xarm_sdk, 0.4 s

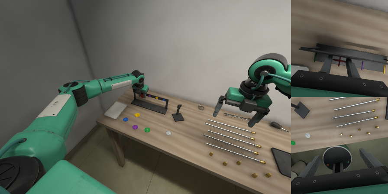R 554 -142 303, 0 0 -100, 0 -100 0, 110. L 780 367 91, 31 0 -95, 1 -100 0, 37. Camera 135 38 649, 71 33 -62, 42 -91 0
right.set_servo_cartesian([553.9, -142.4, 302.9, 179.9, 0.1, 0.0])
right.set_gripper_position(850)
left.set_servo_cartesian([780.5, 367.4, 90.8, 179.9, -18.2, 0.9])
left.set_gripper_position(284)

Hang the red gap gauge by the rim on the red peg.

right.set_servo_cartesian([553.7, -142.7, 302.9, 179.9, 0.0, 0.0])
left.set_servo_cartesian([780.0, 366.1, 90.7, 179.9, -18.2, 0.9])
left.set_gripper_position(416)
